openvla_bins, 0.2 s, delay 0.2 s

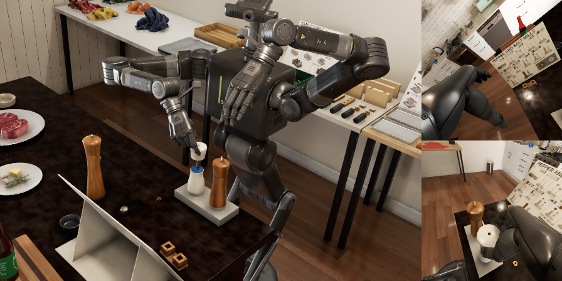R -44 21 1564, 44 75 49, 6 52 -85, 33, tips 15 14 124, 15 79 125, 7 45 62, -10 43 56, -22 41 51. L 76 -77 1222, -7 85 52, 68 -34 65, 96, tips 15 12 123, 21 -106 124, 4 -106 125, -13 -107 122, -28 -104 102. Base. Camera 1056, 7 -85 -52

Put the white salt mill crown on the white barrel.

127 137 134 128 128 128 48 128 128 128 128 128 128 128 128 128 128 128 128 128 128 128 128 128 128 128 128 128 255 128 128 128 128 128 128 128 128 128 128 128 128 128 128 128 128 128 128
